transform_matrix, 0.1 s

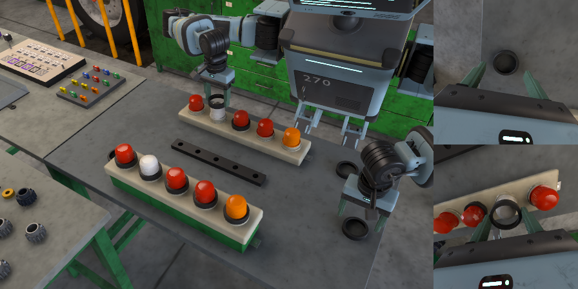R 336 -319 112, 0 0 -100, -11 -99 0, 63. L 557 199 54, 0 0 -100, -8 -100 0, 81. Base. Camera 1153 146 816, -62 -36 -70, -47 88 -4
right matrix: 0.994 -0.110 0.001 0.336 -0.110 -0.994 0.003 -0.319 0.001 -0.004 -1.000 0.112; gripper: 0.063
left matrix: 0.996 -0.084 -0.004 0.557 -0.084 -0.996 0.004 0.199 -0.004 -0.004 -1.000 0.054; gripper: 0.081
base: 0.000 0.000 0.000

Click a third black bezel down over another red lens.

right matrix: 0.994 -0.110 0.002 0.336 -0.110 -0.994 0.003 -0.319 0.001 -0.004 -1.000 0.112; gripper: 0.058
left matrix: 0.997 -0.083 0.002 0.557 -0.083 -0.997 0.006 0.199 0.002 -0.006 -1.000 0.043
